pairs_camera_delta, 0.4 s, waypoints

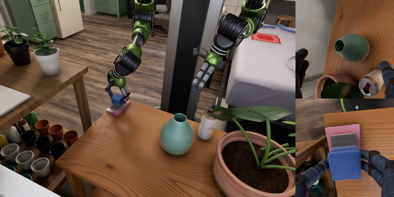R -149 2 958, -5 79 61, 90 29 -31, 45, tips 0 -30 145, 12 31 147, -12 31 147. L 183 -42 725, -52 85 1, 18 9 98, 126, tips 0 75 145, 12 -74 147, -12 -74 147. Camera 1265, 4 -79 -61

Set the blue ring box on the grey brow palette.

R: position x=-1 y=+7 z=+5 grip=-15 thumb thumb_x=+0 thumb_y=+14 thumb_z=-4 index index_x=+0 index_y=-13 index_z=-3 middle middle_x=+0 middle_y=-13 middle_z=-3
